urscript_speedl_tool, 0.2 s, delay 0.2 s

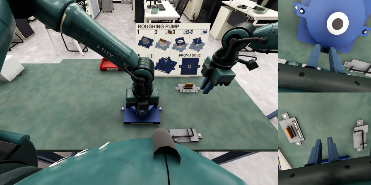R 271 341 318, 0 100 0, 0 0 -100, 14. L 10 407 251, -1 100 -1, 100 1 7, 22. Base. Head 10 49. Camera 486, 0 75 66, 100 0 0

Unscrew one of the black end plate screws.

speedl(in_tool([0.000, 0.000, 0.000, 0.00, 0.00, 0.00]), a=5) # right
rq_move(222) # right
speedl(in_tool([0.000, 0.000, 0.000, 0.00, 0.01, 2.16]), a=5) # left
rq_move(203) # left
set_base([0.000, 0.000, 0.00])
set_head([0.00, 0.00])
